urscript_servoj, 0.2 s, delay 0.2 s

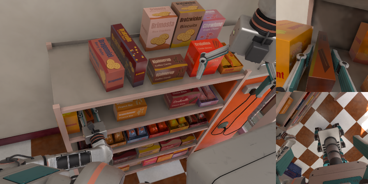R joints 143 -3 -99 60 -87 134 -163, 416 48 595, 0 0 -100, 0 -100 0, 144. L joints 5 58 -48 115 100 109 72, 501 540 105, 74 67 -8, 67 -74 -1, 48. Torso joints 361. Camera -32 196 998, 63 12 -77, 31 -94 11
servoj([2.4904, -0.0608, -1.7334, 1.0517, -1.5216, 2.3327, -2.8393]) # right
rq_move(0) # right
servoj([0.0787, 1.0188, -0.8442, 2.0116, 1.7524, 1.9060, 1.2573]) # left
rq_move(171) # left
set_torso([0.361])

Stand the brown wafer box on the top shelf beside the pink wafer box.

servoj([2.4907, -0.0617, -1.7346, 1.0495, -1.5218, 2.3345, -2.8417]) # right
servoj([0.1021, 1.0329, -0.8608, 2.0003, 1.7796, 1.8915, 1.2774]) # left
